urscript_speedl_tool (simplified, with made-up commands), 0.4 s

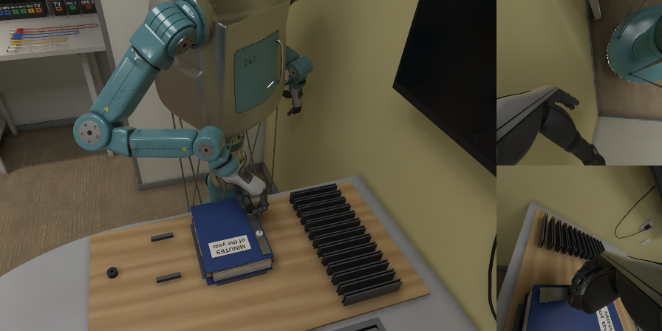R 20 749 691, 0 100 0, 93 0 -36, 18, tips 12 30 124, 23 62 124, 6 63 125. L 151 806 1314, -53 59 61, -65 -75 15, 96, tips 15 12 123, 21 -106 124, 4 -106 125. Base. Camera 1592, 1 66 75, 100 -2 0

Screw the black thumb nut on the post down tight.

right: speedl(in_tool([-0.002, -0.002, -0.001, 0.00, 0.00, 1.17]), a=5)
right: rq_move(203)
right: set_thumb([-0.006, -0.038, 0.010])
right: set_index([0.003, 0.014, 0.005])
right: set_middle([-0.001, 0.017, 0.006])
left: speedl(in_tool([0.000, 0.000, 0.000, 0.00, 0.00, 0.00]), a=5)
left: rq_move(0)
left: set_thumb([0.000, 0.000, 0.000])
left: set_index([0.000, 0.000, 0.000])
left: set_middle([0.000, 0.000, 0.000])
set_base([0.000, 0.000, 0.000])
